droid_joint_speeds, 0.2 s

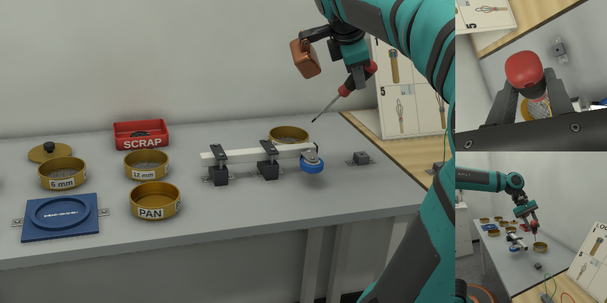R joints -6 -25 119 -26 67 -78, 483 -41 220, 39 -35 -85, -92 -8 -38, 32. Camera -563 258 576, 89 -2 -46, -1 -100 2

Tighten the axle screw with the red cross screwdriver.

[-0.39, -0.11, 0.07, -0.43, 0.16, -0.18, 0.79]
